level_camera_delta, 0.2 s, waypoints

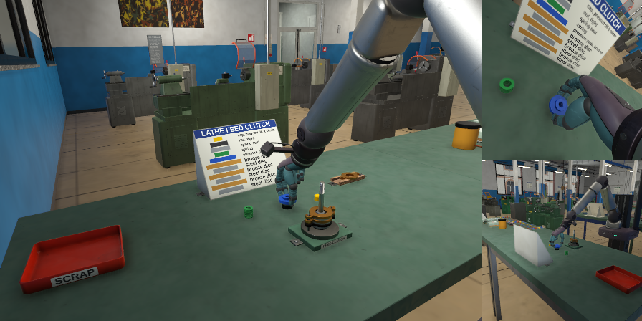R 115 362 745, 0 100 0, -23 0 97, 41, tips 15 18 124, 24 74 125, 6 75 125, -10 41 58, -21 40 53. Base. Camera 395, -1 32 95, 100 3 0

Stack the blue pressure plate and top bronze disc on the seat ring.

R500488500500500500485t501518497i499491499m500491498r499501499l500501498 B500500500
